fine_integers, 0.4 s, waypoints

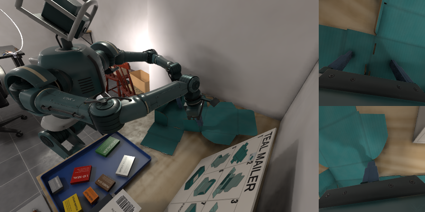R 626 4 79, 33 14 -93, -10 -98 -18, 0. L 518 251 18, 35 -5 -94, -12 -99 1, 110. Base. Camera 593 -534 512, -23 79 -56, 96 29 1
62555,383,7855,-29341,1893,-4896,0,51755,25093,1779,30567,-1861,5520,10951,0,0,0

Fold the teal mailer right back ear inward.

58299,1064,10090,-30561,1678,-6824,49,51707,25407,112,30585,-1743,5535,11000,-39,5,0
